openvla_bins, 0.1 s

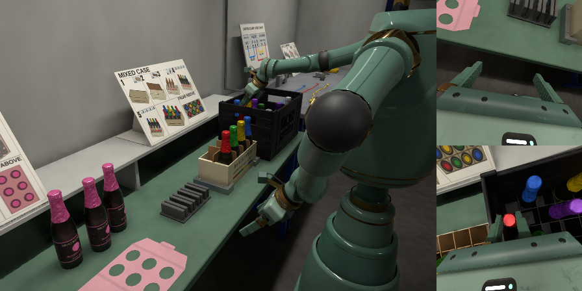R 114 -187 1328, -47 64 61, 53 -34 77, 28. L 100 208 819, -56 56 61, 49 -36 79, 110. Base. Camera 610, 1 -91 -41

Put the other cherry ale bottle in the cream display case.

128 125 127 128 128 128 0 128 128 128 128 128 128 255 128 128 128
